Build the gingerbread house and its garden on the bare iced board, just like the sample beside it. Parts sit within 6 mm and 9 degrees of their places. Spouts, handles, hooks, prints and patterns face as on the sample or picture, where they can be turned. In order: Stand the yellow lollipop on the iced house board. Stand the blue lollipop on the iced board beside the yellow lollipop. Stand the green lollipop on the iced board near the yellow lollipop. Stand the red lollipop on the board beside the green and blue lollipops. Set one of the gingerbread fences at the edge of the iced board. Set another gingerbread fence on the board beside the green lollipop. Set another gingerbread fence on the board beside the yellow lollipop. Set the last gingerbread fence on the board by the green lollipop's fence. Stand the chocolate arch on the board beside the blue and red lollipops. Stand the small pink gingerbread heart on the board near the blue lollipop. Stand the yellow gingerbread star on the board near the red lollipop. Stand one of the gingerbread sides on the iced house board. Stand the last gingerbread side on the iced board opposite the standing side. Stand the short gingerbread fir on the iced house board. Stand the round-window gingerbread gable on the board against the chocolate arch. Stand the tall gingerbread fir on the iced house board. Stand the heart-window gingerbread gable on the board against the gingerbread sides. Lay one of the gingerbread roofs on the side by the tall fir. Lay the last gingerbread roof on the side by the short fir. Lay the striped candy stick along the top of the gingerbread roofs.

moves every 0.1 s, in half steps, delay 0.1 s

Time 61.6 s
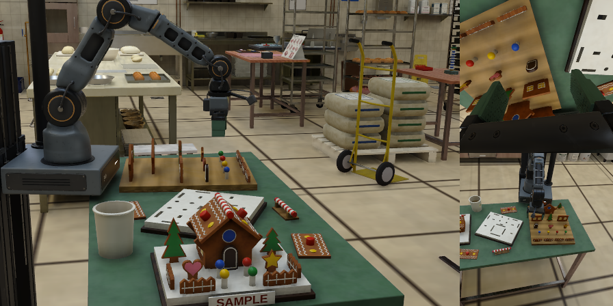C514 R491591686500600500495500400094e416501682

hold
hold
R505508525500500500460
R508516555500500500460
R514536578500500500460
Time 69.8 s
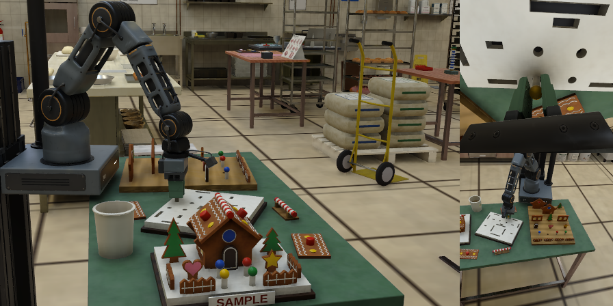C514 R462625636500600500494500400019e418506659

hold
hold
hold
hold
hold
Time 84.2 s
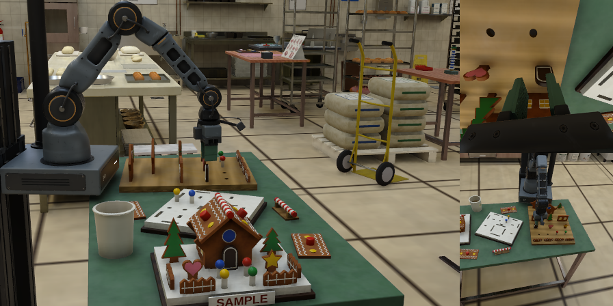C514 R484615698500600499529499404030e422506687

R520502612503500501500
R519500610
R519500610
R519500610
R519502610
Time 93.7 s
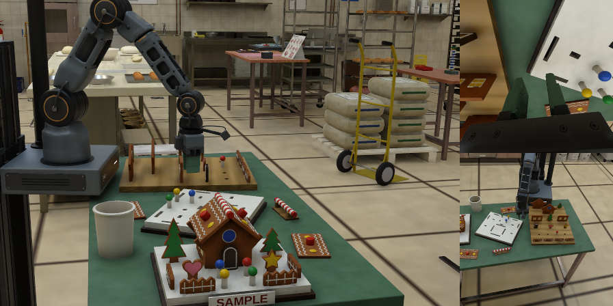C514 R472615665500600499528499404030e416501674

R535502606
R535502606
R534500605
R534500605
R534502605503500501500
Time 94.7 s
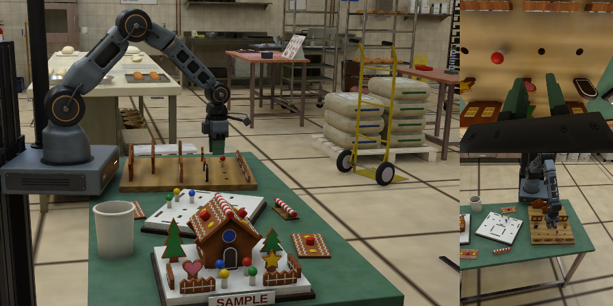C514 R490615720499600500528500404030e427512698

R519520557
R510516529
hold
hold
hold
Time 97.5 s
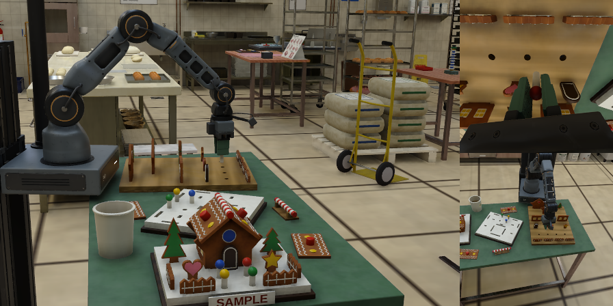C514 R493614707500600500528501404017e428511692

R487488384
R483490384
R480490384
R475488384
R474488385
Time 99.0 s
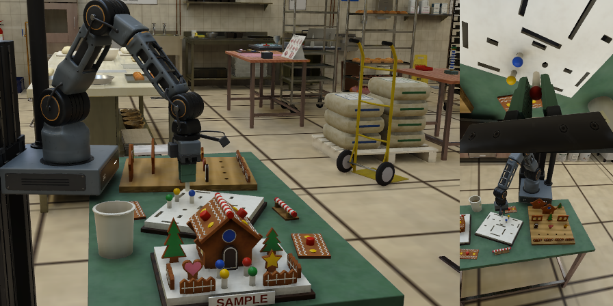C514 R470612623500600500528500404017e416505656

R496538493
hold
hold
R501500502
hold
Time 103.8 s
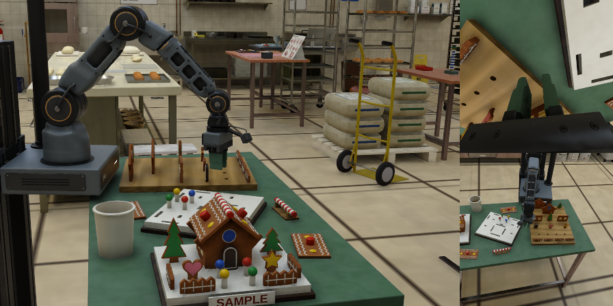C514 R491616676500600500455500411020e427509677

R531504607501540502500
R529502608502540499500
R529502608502540499500
R525502609502540499500
R525502609502540499500
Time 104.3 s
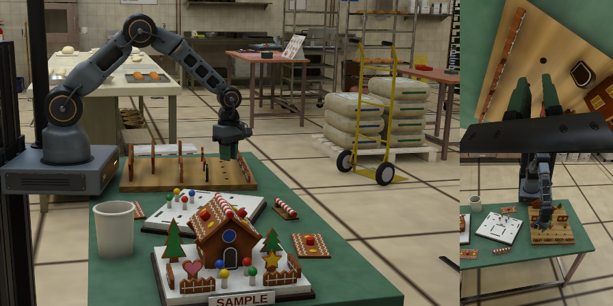C514 R499616705500600499426499432020e432515690

R522500608502540499500
R520502609502540499500
R519502610503540501500
R519502610501540502500
R517502611500540500500
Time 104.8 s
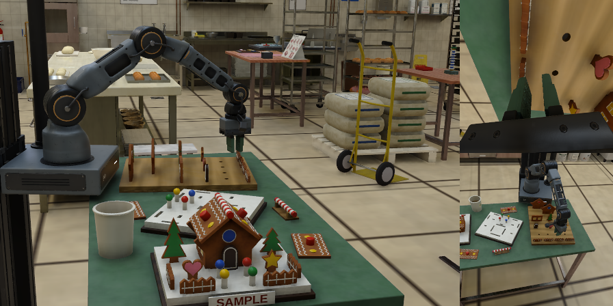C514 R505617734500600500407500463020e436524704

R515506608502538499500
R511514589502532499500
R508520562502524499500
R504516531
hold
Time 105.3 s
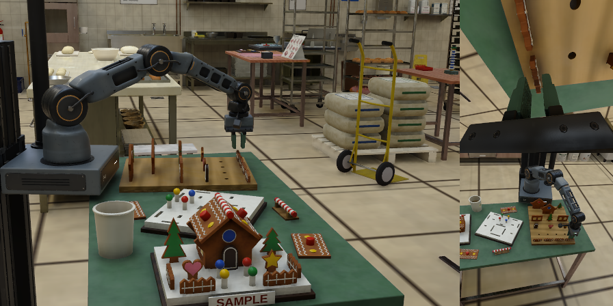C514 R508620756500600500400500490020e439538716

hold
R502500499500500500500
hold
R500500500
R500500500500500500495
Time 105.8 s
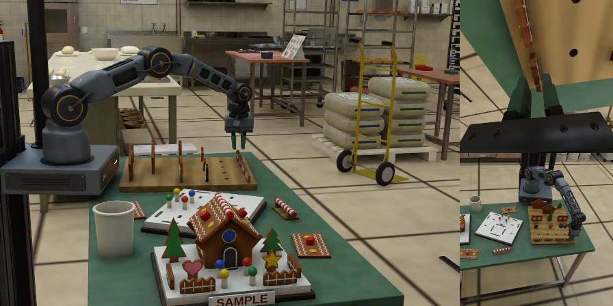C514 R508621757500600500400500491020e439540717

R501510502
R502522503500502500500
R503532501500502500495
R500536500
R500530500500500500497
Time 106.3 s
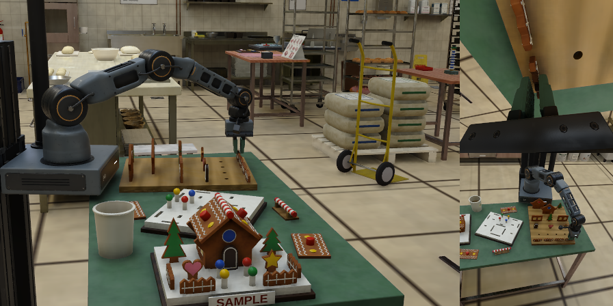C514 R508625757500600500400500492012e440543717

R500518500
R502508499500500500497
hold
hold
R502478499
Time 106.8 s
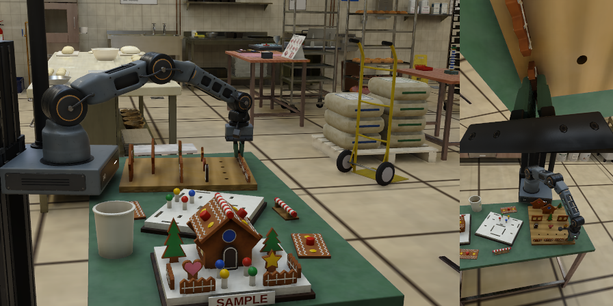C514 R508628757500600500400500491007e441545718

R501452497
R500430493502498499500
R498428482500494500500
R498438458500486500500
R495452431500478500500
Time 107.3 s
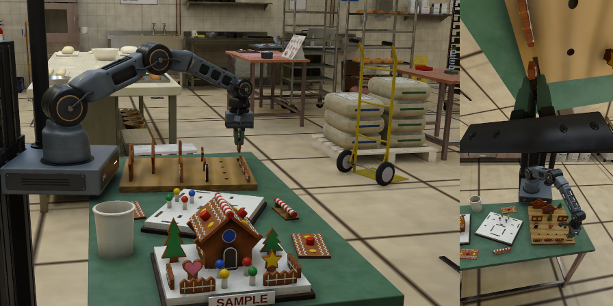C514 R508615754500600500401500488007e439537716

R494474408500472500500
R491492397500468500500
R491502393498464501500
R487504391498464501500
R483506391500464500500
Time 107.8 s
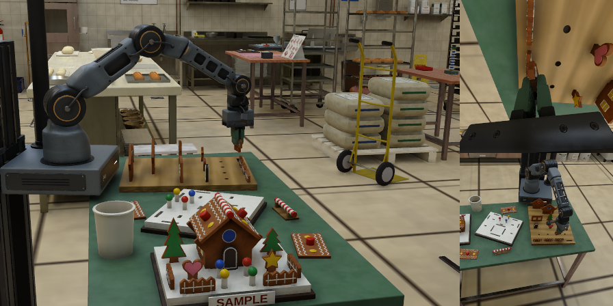C514 R506610729500600500408500461007e435523704

R478508392500464500500
R474506392497464499500
R471506392497464499500
R468506394500464500500
R466506395500464500500
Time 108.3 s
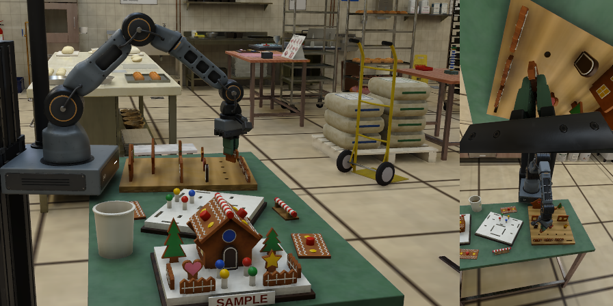C514 R499612701500600500425500434007e431514690

R461506396498464501500
R458506398498464501500
R455508400498464501500
R453508401498464501500
R453510404497464499500
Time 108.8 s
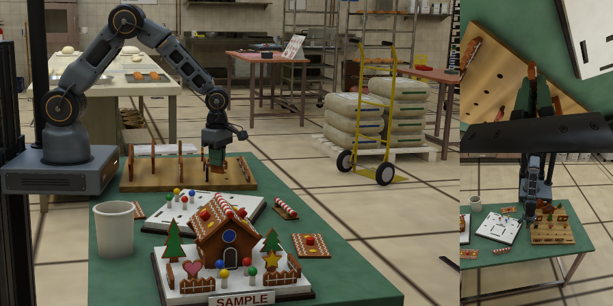C514 R488614674500600500451500413007e425508678

R454516410498468501500
R465530434500476500500
R479540461500486500500
R492530484
R498510494498498501500
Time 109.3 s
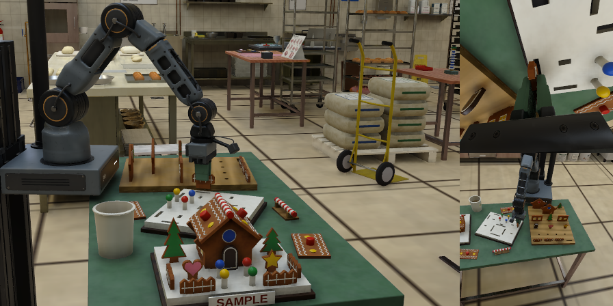C514 R479621657500600501470501405007e423507670

R500500500
hold
hold
hold
R500502500
R501504497
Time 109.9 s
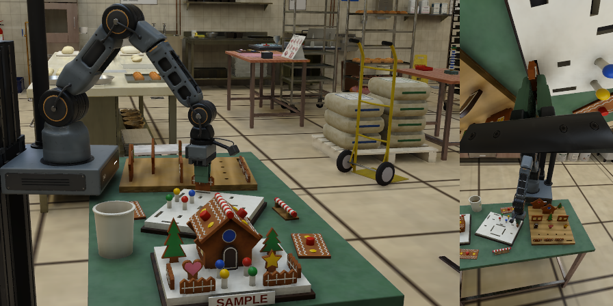C514 R479621657500600500471500404007e424508669

R501508497
R500510500
R500514500
R500518500
R500520500
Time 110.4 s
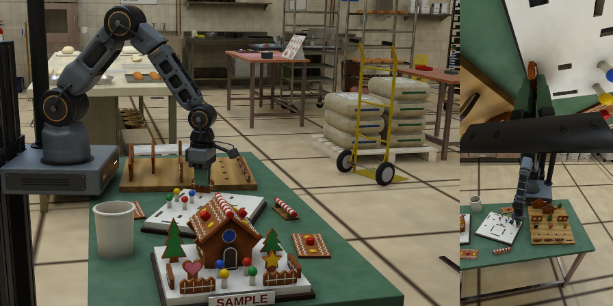C514 R479624657500600500471500404007e425509669

R500518500
R500510500
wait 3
R500502500500500500512
hold
hold
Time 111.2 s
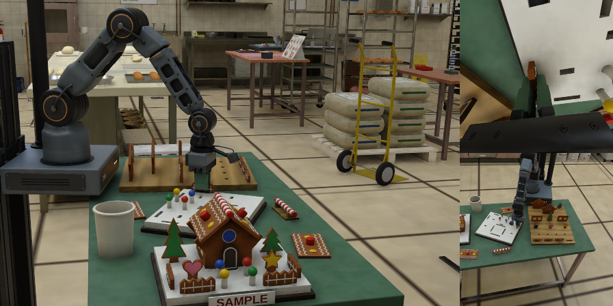C514 R479626657499600500471500404007e427510668

hold
hold
R500500500
hold
hold
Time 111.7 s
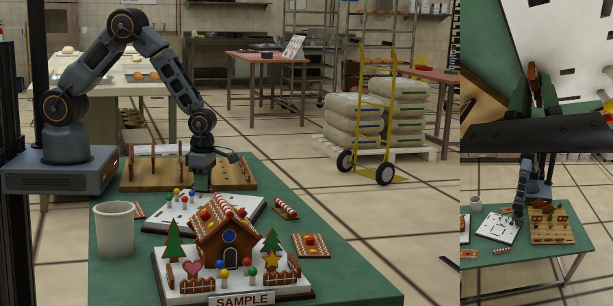C514 R479627657499600500471500404019e427510668

hold
hold
hold
hold
hold
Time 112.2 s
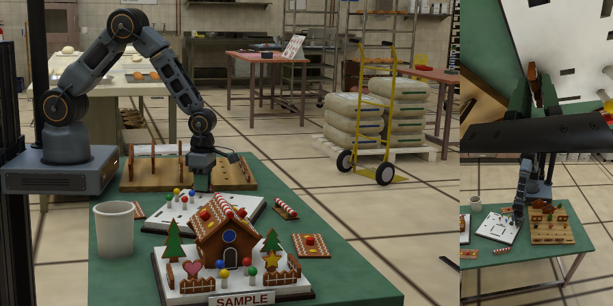C514 R479627657499600500471500404019e428510668

R500474500
R502448503500502500500
R511442519499512498500
R522458540500522500500
R532478558500532500500
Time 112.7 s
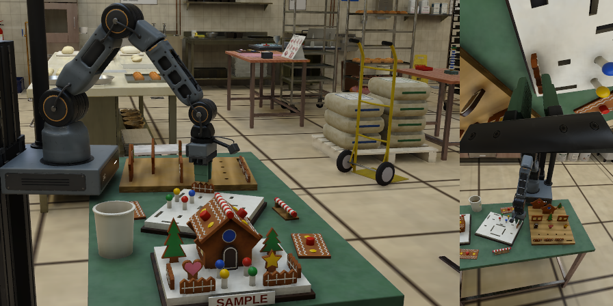C514 R480619658500600500467500405019e423507670

R536492565500538500500
R536500568502538499500
R538502568502538499500
R537502566502540499500
R537502566500540500500
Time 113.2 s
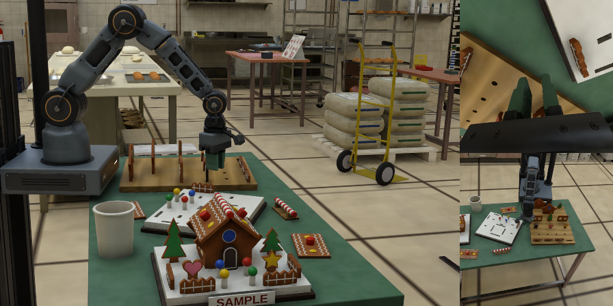C514 R489616675500600500439500421019e426509678

R538502568500538500500
R538502568502538499500
R538502568502540499500
R536502568502540499500
R537502566500538500500
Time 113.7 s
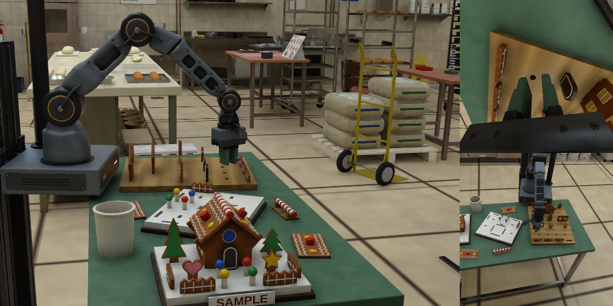C514 R499616692500600500415500447019e432514686

R537502566500538500500
R537502566502540499500
R536504565502538499500
R530514555502532499500
R522522540500524500500
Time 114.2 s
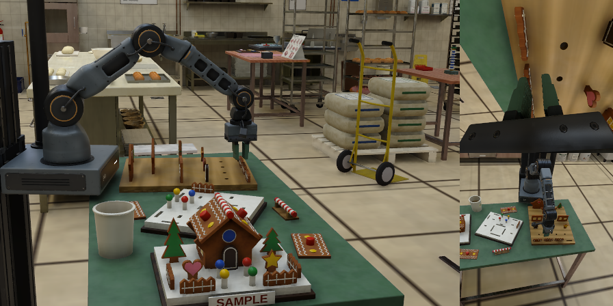C514 R509617710500600500402500480019e438523694

R512516521
R504504507502504499500
hold
hold
R499512498500500500495
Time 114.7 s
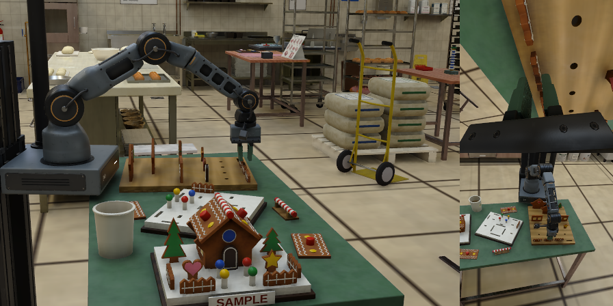C514 R512620715500600500400500491019e441527697

R499524498
R499536498
R500538500
R500528500
R500516500500500500496
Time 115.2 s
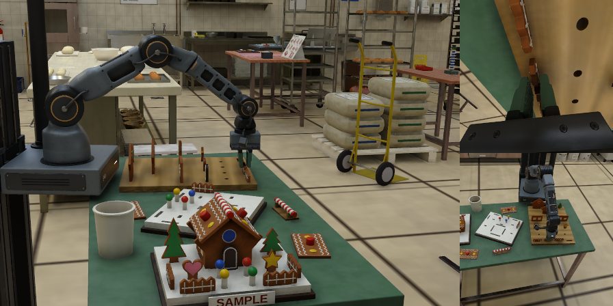C514 R512627715500600500400500491014e443530697

hold
R500502500500500500497
hold
hold
R500474500
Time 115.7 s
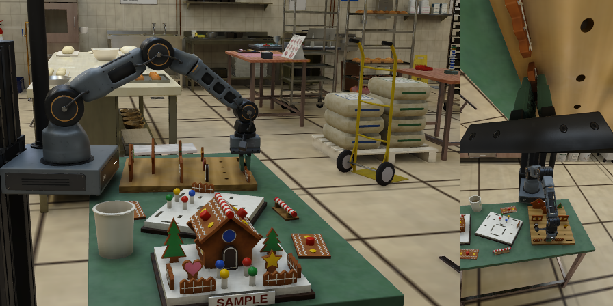C514 R512629715500600500400500491008e443532697

R499448498500500500497
R494432492500502500500
R488436479
R475452452500506500500
R459472424500508500500
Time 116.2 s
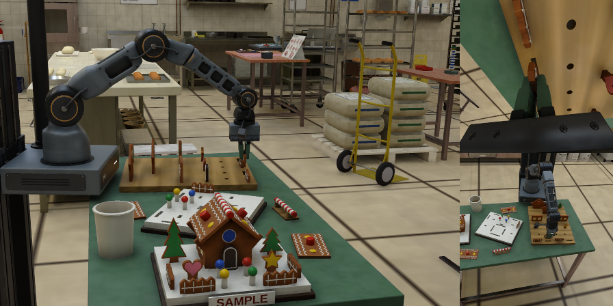C514 R511617713500600500400500492007e439524696

R449486409500510500500
R447490406500510500500
R445492404498510501500
R445494404498510501500
R445494404500510500500
